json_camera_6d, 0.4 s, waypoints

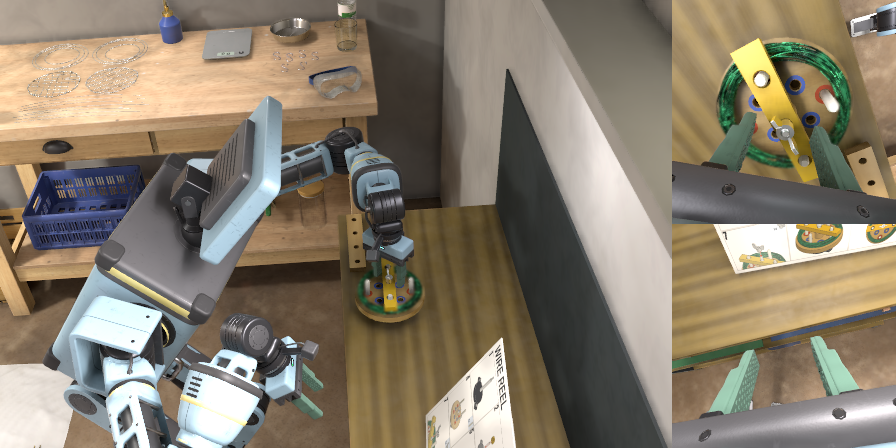R -39 325 1469, 56 64 53, 0 63 -78, 54. L 125 121 1848, 7 77 63, -78 -35 52, 55. Camera 1375, -6 -77 -63
{"right": {"position": [-0.039, 0.325, 1.469], "rotation": [0.832, -0.431, -0.351, 0.000, 0.632, -0.775], "gripper": 0.054}, "left": {"position": [0.125, 0.121, 1.848], "rotation": [-0.620, 0.532, -0.577, -0.781, -0.350, 0.516], "gripper": 0.055}}

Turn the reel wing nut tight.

{"right": {"position": [-0.039, 0.325, 1.469], "rotation": [0.832, -0.431, -0.350, 0.001, 0.632, -0.775], "gripper": 0.054}, "left": {"position": [0.124, 0.111, 1.840], "rotation": [-0.627, 0.528, -0.573, -0.776, -0.352, 0.524], "gripper": 0.055}}
